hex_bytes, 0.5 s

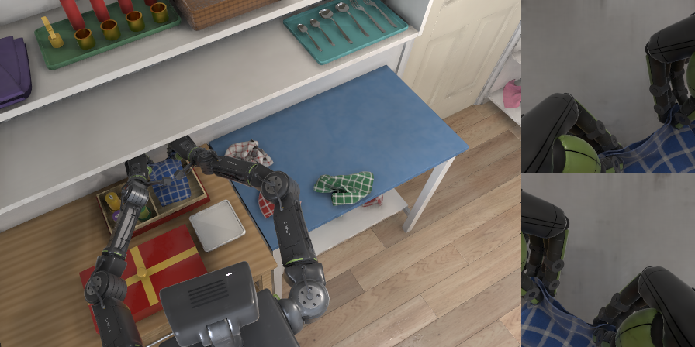R -367 1250 898, -48 84 28, -53 -52 67, 0, tips 16 37 125, 22 50 126, 4 49 126, -12 47 121, -28 90 109. L -442 1250 855, 2 83 55, 28 52 -80, 0, tips 15 -36 125, 22 -49 125, 4 -47 125, -13 -47 122, -27 -49 110. Base. Camera 2206, -3 84 54, 100 4 0

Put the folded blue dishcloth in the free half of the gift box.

7F67A28867F77DA83EFFF8008008008008008008008008008008008008008008007D484E8857EE82783BFFF800800800800800800800800800800800800800800800800800800
